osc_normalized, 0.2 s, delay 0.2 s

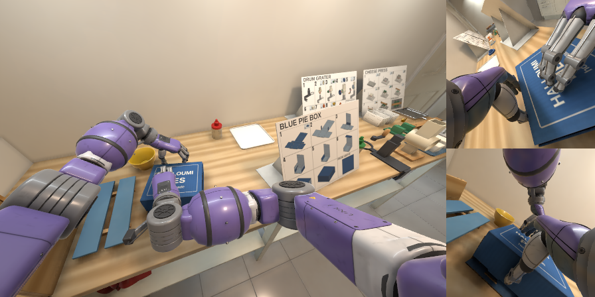R 478 101 68, 47 6 -88, 87 11 47, 96, tips 16 -12 122, 21 106 124, 4 106 125, -13 107 122. L 608 72 56, 0 0 -100, 5 100 0, 53, tips 14 -13 125, 21 -81 126, 4 -80 125, -13 -81 122. Base. Camera 148 -20 508, 73 -18 -66, -24 -97 0

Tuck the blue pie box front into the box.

[-0.001, -0.003, 0.002, 0.000, 0.000, 0.000, -0.85, -0.014, 0.002, -0.001, 0.000, 0.000, 0.000, 0.000, 0.000, 0.000, 0.000, 0.000, 0.000, 0.000, 0.000, 0.000, 0.000, 0.000, 0.000, -0.08, 0.007, 0.000, -0.001, 0.007, 0.000, 0.000, 0.000, 0.000, 0.000, 0.000, 0.000, 0.000, 0.000, 0.000, 0.000]
